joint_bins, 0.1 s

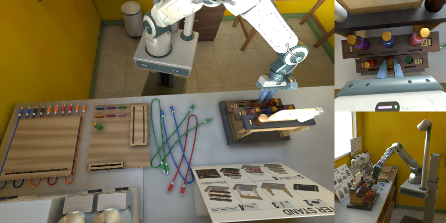R joints -51 40 28 86 -44 53 81, 336 559 140, 33 10 -94, 28 -96 -1, 17. Torso joints 501. Base. Camera 740 193 740, -39 -8 -92, -21 98 1

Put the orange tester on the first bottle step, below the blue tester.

128 129 127 129 127 126 129 0 128 128 128 128
